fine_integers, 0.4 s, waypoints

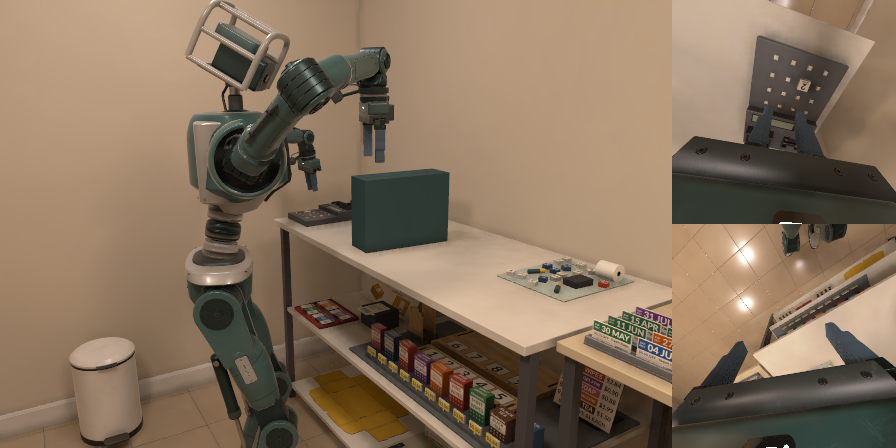R 342 -237 398, 0 0 -100, 0 100 0, 110. L 312 738 145, 13 5 -99, -38 92 0, 30. Base. Camera 43 -1520 562, 15 96 -24, 99 -16 -2
34230,-23684,39753,3,-31413,6,11000,31235,73757,14509,-5859,29483,381,3021,0,0,0

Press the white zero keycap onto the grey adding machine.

34240,-23703,39738,7,-31416,2,11000,37992,65307,25329,-7358,29958,120,3021,2,0,1
